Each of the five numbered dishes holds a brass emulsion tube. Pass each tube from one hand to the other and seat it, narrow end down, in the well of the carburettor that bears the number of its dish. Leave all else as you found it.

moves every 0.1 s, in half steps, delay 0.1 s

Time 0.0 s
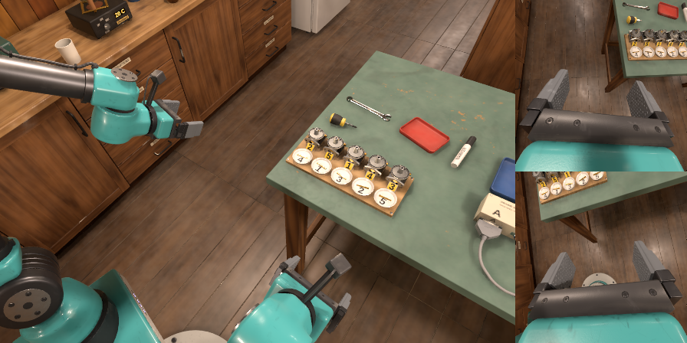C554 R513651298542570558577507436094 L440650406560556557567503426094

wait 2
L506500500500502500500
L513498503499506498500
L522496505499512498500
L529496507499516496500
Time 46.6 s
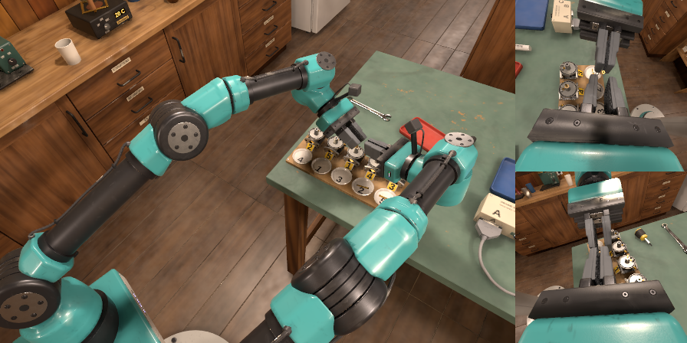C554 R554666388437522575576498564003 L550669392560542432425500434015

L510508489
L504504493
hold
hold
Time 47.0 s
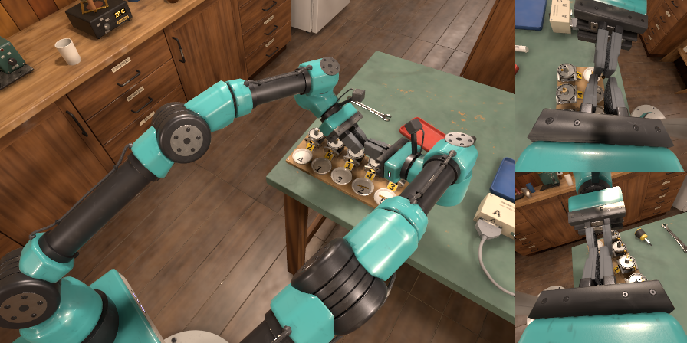C554 R554666388437522575576498564003 L551670390560542432425500434015

L502500499500500500486
hold
L500500500
hold
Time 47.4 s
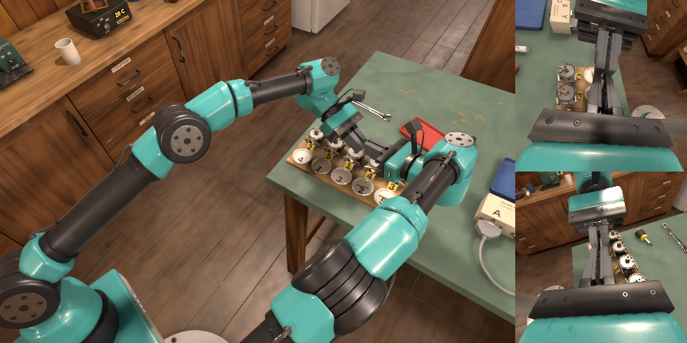C554 R554666388437522575576498565003 L551670390560542432425500434004

hold
hold
R502500499500500500515
hold
hold
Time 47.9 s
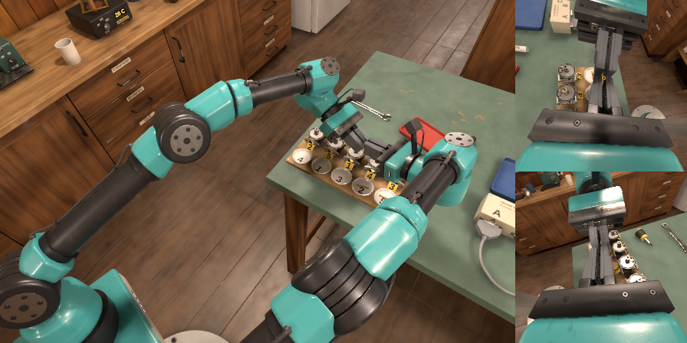C554 R554666388437522575576498565009 L551670390560542432425500434004

hold
R504498493 L497498505
R515494479 L492494517502496501500
R531496461495500497500 L499496519504488507500
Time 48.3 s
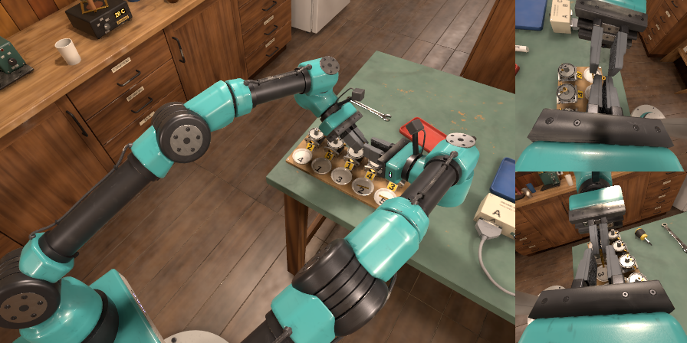C554 R555666386437522575576498565018 L551670391560542432425500434004

R544504439490500492500 L517506510505480513500
R553510424484500488500 L533516500508474514500
R555512419481500484500 L538520496510470516500
R549512427484500486500 L538522496508470516500
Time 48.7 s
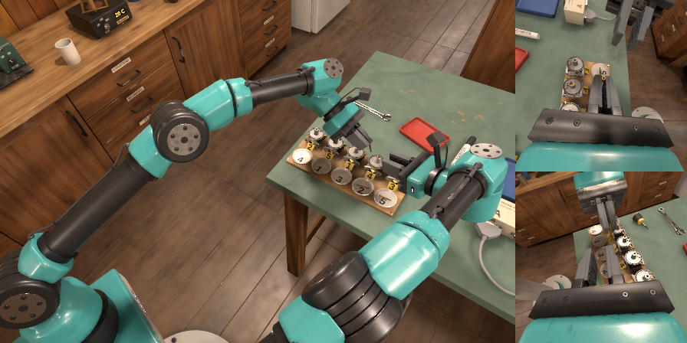C554 R565667373439532573577499564018 L555672393566551444436497423004

R537510443487500489500 L538522494509470518500
R524506465492500492500 L536522497509470518500
L538520496510470516500
R501502498498500499500 L538522496510470516500
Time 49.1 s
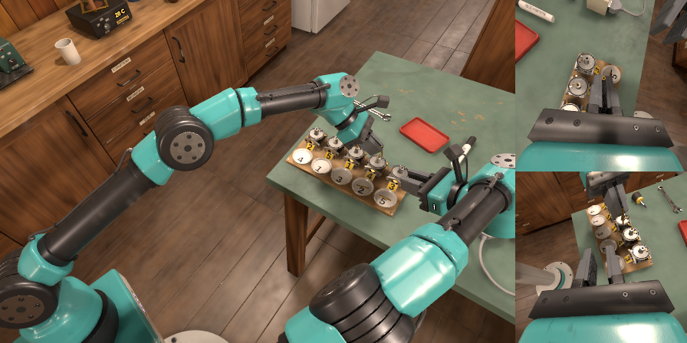C554 R572668362442543570577498564018 L563676392568562462455495411004

L538522494508470516500
L538522496508468516500
L538522496511468518500
L536520495510472516500
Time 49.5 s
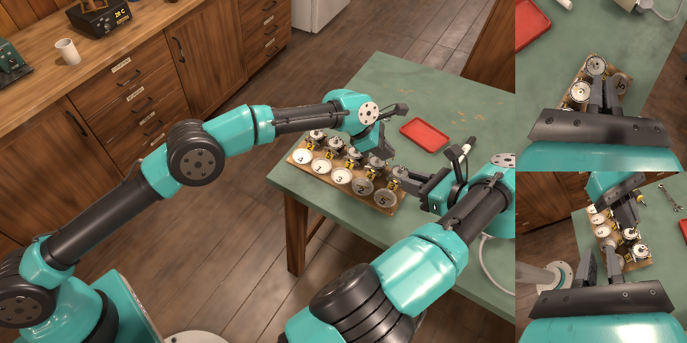C554 R572669362443543569577498564018 L571681391566573481477496403003

L534520495508474514500
L524514498507478511500
L512508499
hold
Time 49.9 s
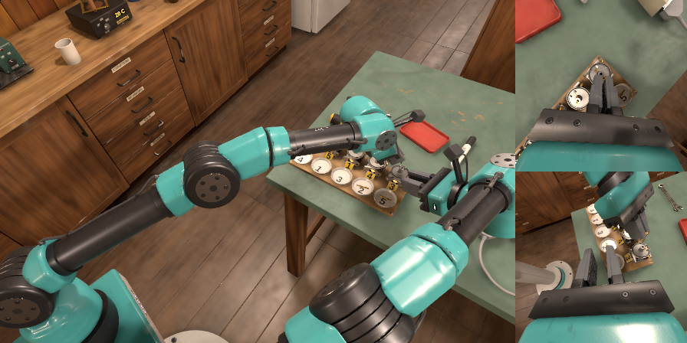C554 R572669362443543569577498564018 L577684390561579496494500400004

hold
hold
L508506498
L512514497
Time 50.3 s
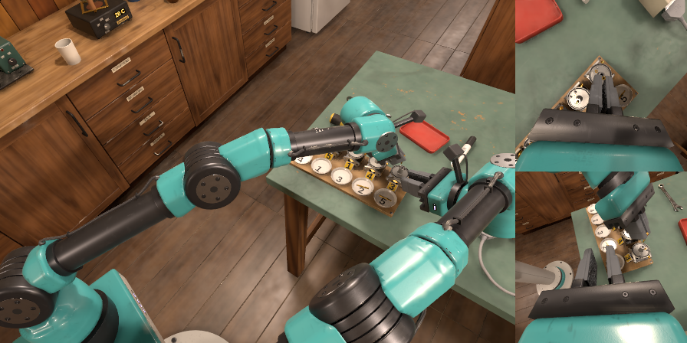C554 R572669362443543569577498564018 L577684390561579497495500400004

L509518496
R500500500 L502514499
L500514500498500501500
L500514500
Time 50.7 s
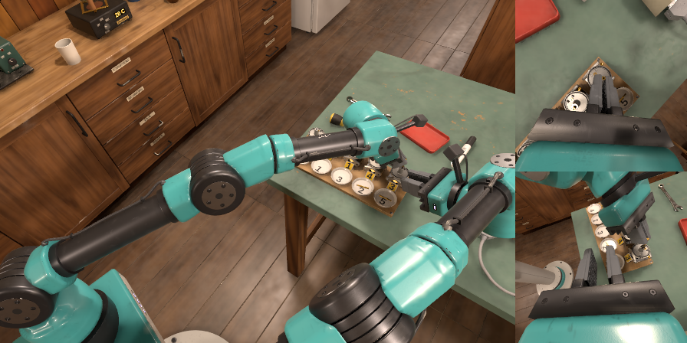C554 R572669362443543569577498564018 L579688390561579497494500400004

L500510500
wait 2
L500500500
hold
L500504500
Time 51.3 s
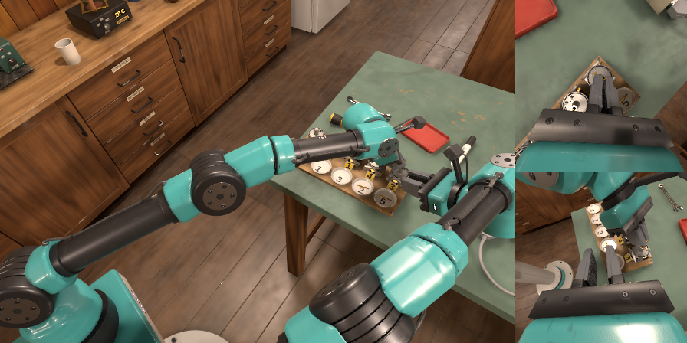C554 R572669362443543569577498564018 L579690390561579496494499400004

L500508500
L500514500
L500518500
L500524500501500502500
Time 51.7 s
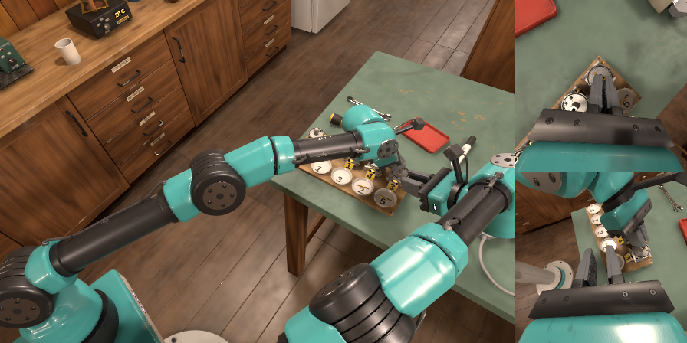C554 R572669362443543569577498564018 L579691390561579496494499400004

L500530500
L500514500
L501498502502500499500
hold
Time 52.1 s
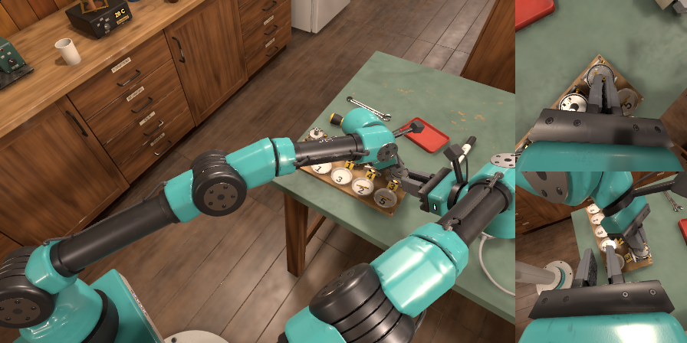C554 R572669362443543569577498564018 L579693390561579496495499400004

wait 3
L501500504
L501502504
hold
L501504504
hold
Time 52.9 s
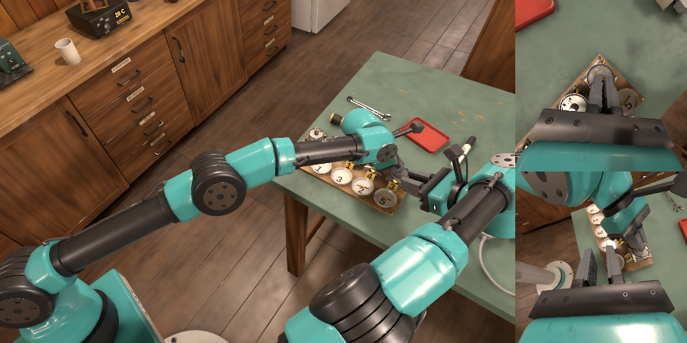C554 R572669362443543569577498564018 L579693390561579497495500400004

L501504504
hold
hold
L501502504
L501498504500500500512
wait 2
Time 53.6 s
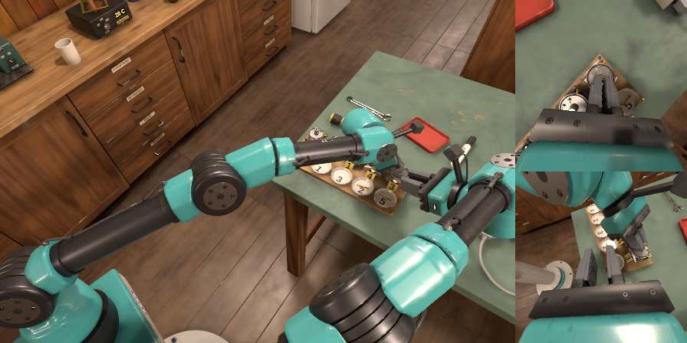C554 R572669362443543569577498564018 L579693390561579496495500400008

hold
hold
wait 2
L498498501
L484486500501502502500
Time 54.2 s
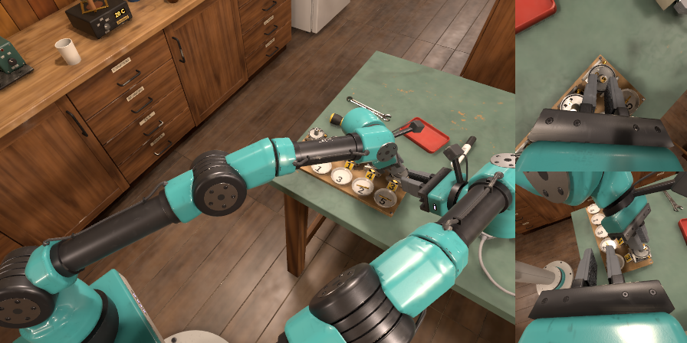C554 R572669362443543569577498564018 L579693390561579496495500400016

L468476498501504504500
L451486494502516508500
L439512487503528512509
L434526486502532516500
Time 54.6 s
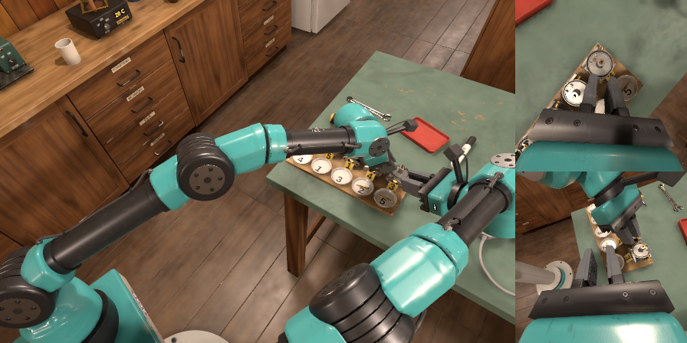C554 R572669362443543569577498564018 L571691389557582493486501401017

L436528484502534516500
L445526486504532515500
L454520489503526512500
L473514493500514508500
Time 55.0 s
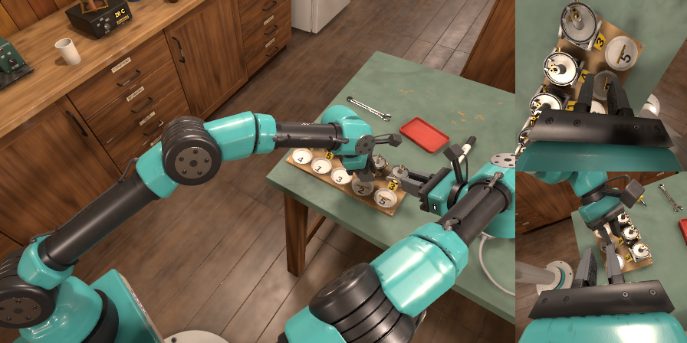C554 R572669362442543569577498564018 L558697386545588483464501407025

hold
hold
hold
L507518494502502499489
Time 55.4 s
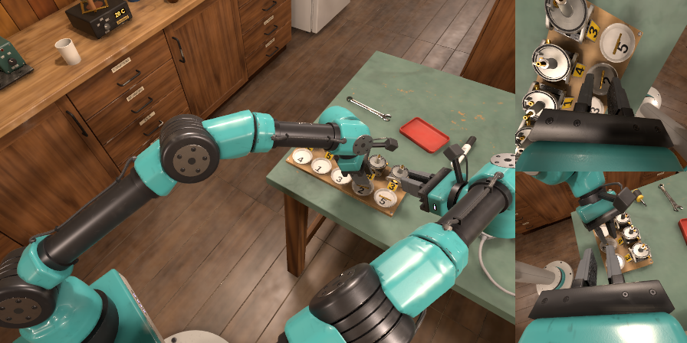C554 R572669362443543569577498564018 L556698385542589481460500408025

L512534489
L512534489502500501500
L511524493
L507512496
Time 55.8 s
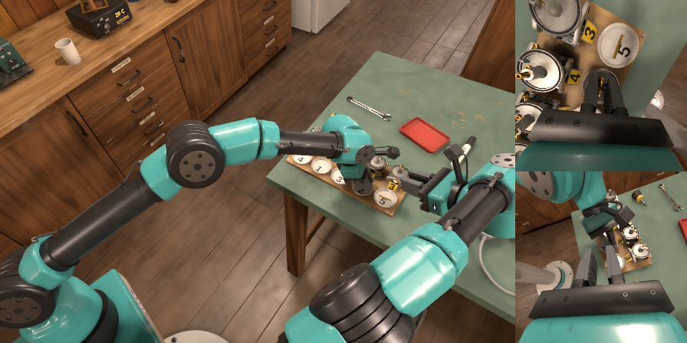C554 R572669362443543569577498564018 L558704384542589482460501409014

hold
hold
L499500498500500500486
hold
L500500500
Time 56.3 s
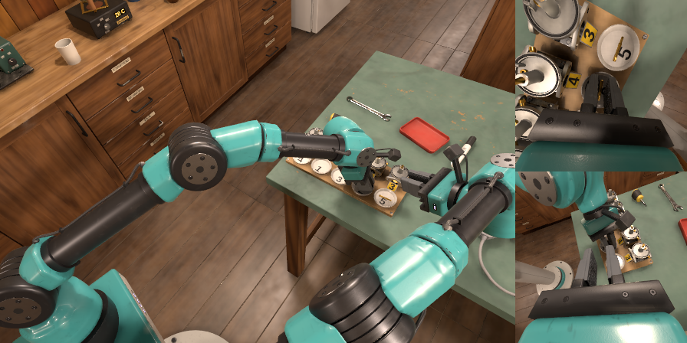C554 R572669362443543569577498564018 L559705383542589483460501408010

hold
hold
hold
L498480501499502498500
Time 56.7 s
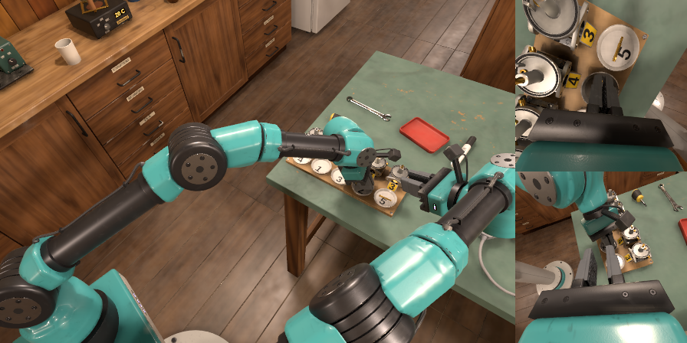C554 R572669362443543569577498564018 L559705383542589483460501408004

L497458503497502497500
L490444509491506488500
L483442515484512479500
L478446520481516474500
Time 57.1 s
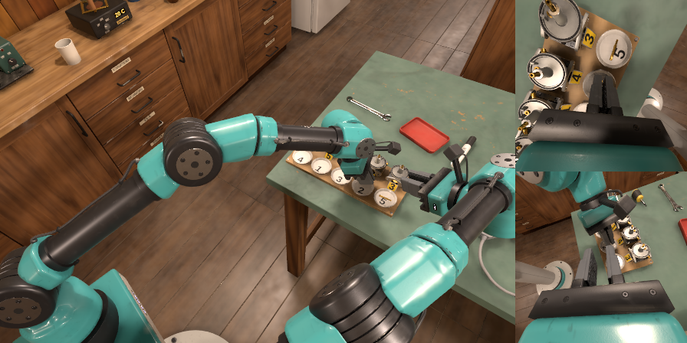C554 R572669362443543569577498564018 L558697384545587479457500409004

R499500502 L476456521479518475500
R489500513 L475458521478518473500
R475500529 L475458521478516473500
R459500548 L475458521478516473500
